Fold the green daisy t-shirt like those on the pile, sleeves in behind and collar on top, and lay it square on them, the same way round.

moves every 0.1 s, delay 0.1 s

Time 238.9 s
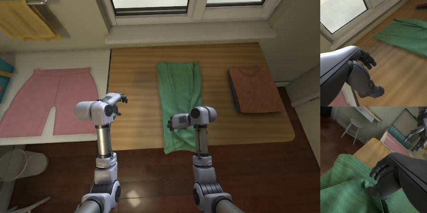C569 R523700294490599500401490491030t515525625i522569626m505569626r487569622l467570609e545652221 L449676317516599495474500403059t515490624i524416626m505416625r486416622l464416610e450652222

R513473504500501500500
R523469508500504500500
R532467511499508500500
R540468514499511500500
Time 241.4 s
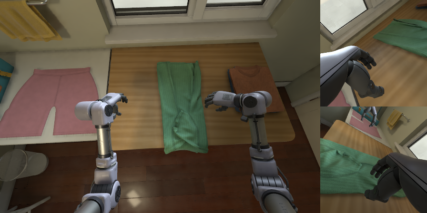C569 R570676318491599504409490540043t515518625i523576626m505576625r487576622l466577609e595642229 L449676317516599495474500403059t515490624i524416626m505416625r486416622l464416610e450652222

B521495501
B533492502
B544489502
B552488502
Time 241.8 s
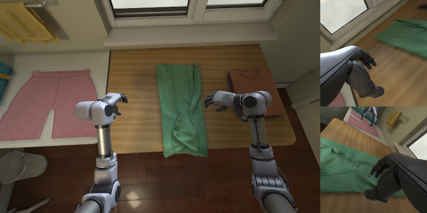C569 R569676317491599504409490540043t515518625i523576626m505576625r487576622l466577609e595642229 L449676317516599495474500403059t515490624i524416626m505416625r486416622l464416610e450652222

B559486502
R500500501 B563485502
B566485502
B566485503
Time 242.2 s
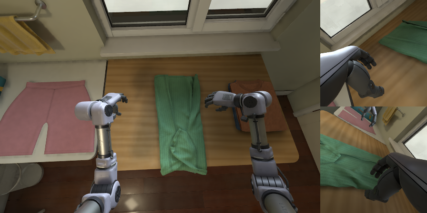C569 R570676318491599505409490540043t515518625i523576626m505576625r487576622l466577609e595642229 L449676317516599496474500403059t515490624i524416626m505416625r486416622l464416610e450652222

B565485503
B562485502
B556486502
B547489502
